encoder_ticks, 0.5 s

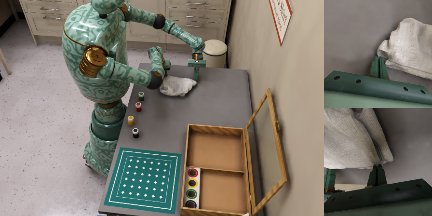R joints 66 -12 -101 84 68 -85 41, 337 193 34, 24 26 -93, -97 8 -23, 2. L joints 58 38 -69 68 119 -73 -55, 531 190 21, 1 -58 -82, -100 -1 -1, 2. Torso joints 352. Base. Camera 498 -1273 1261, -9 69 -72, 99 11 -1
2796,1908,900,2998,2821,1084,2519,2,2705,2481,1265,2817,3406,1223,1419,2,352,0,0,2048

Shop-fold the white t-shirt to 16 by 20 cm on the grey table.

2849,1990,943,3161,2857,1046,2555,2,2775,2518,1231,2933,3394,1212,1534,1,353,0,0,2048
